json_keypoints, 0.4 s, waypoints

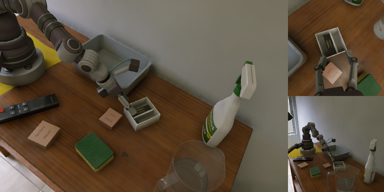R 346 -268 88, 53 -9 -84, 21 -95 23, 49. Camera 250 -643 593, 23 61 -76, 97 -20 13
{"arm": {"points": [282.1, -257.4, 189.1, 338.9, -234.7, 80.3, 353.4, -300.6, 96.1]}}

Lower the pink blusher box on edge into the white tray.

{"arm": {"points": [241.0, -225.9, 190.2, 320.7, -209.7, 88.2, 297.7, -307.8, 105.9]}}
